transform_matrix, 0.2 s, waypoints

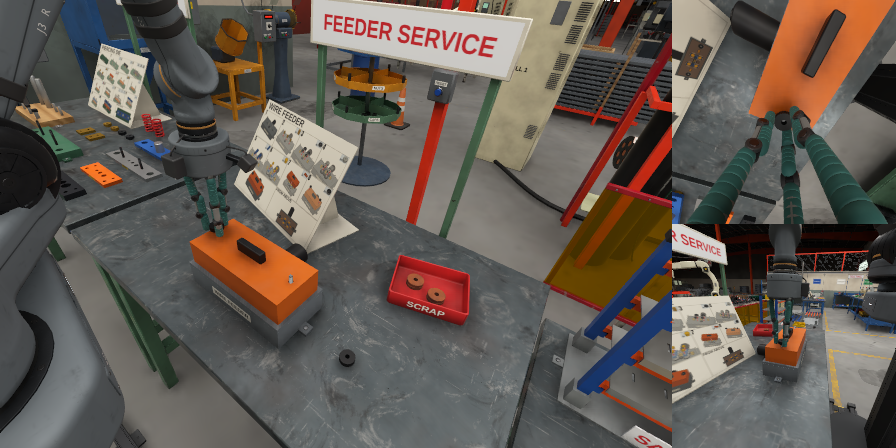R 411 256 960, 0 0 -100, -27 -96 -1, 27. Base. Camera 178 -286 1385, 60 53 -60, 70 -71 7
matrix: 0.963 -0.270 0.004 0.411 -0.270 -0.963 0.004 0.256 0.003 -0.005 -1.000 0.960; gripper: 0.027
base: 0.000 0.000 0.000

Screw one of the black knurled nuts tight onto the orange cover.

matrix: 0.963 -0.269 0.006 0.411 -0.269 -0.963 0.005 0.256 0.004 -0.006 -1.000 0.956; gripper: 0.018
